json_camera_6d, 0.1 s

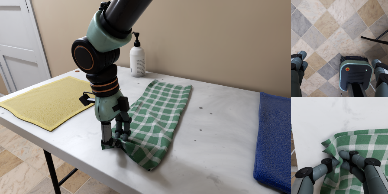R -68 114 479, 12 86 49, 34 -50 79, 0, tips 0 -9 142, 12 7 143, -12 8 144. L -821 17 608, 2 88 47, 97 -13 22, 126, tips 0 75 145, 12 -74 147, -12 -74 147. Camera 1078, -2 -88 -47
{"right": {"position": [-0.068, 0.114, 0.479], "rotation": [-0.932, -0.073, 0.355, 0.342, -0.503, 0.794], "gripper": 0.000, "thumb": [0.000, -0.009, 0.142], "index": [0.012, 0.007, 0.143], "middle": [-0.012, 0.008, 0.144]}, "left": {"position": [-0.821, 0.017, 0.608], "rotation": [-0.253, -0.449, 0.857, 0.967, -0.131, 0.216], "gripper": 0.126, "thumb": [0.000, 0.075, 0.145], "index": [0.012, -0.074, 0.147], "middle": [-0.012, -0.074, 0.147]}}

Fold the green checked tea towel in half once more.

{"right": {"position": [-0.065, 0.115, 0.481], "rotation": [-0.931, -0.069, 0.358, 0.343, -0.505, 0.792], "gripper": 0.000, "thumb": [0.000, -0.005, 0.141], "index": [0.012, 0.005, 0.143], "middle": [-0.012, 0.006, 0.144]}, "left": {"position": [-0.820, 0.017, 0.609], "rotation": [-0.253, -0.448, 0.858, 0.967, -0.130, 0.218], "gripper": 0.126, "thumb": [0.000, 0.075, 0.145], "index": [0.012, -0.074, 0.147], "middle": [-0.012, -0.074, 0.147]}}
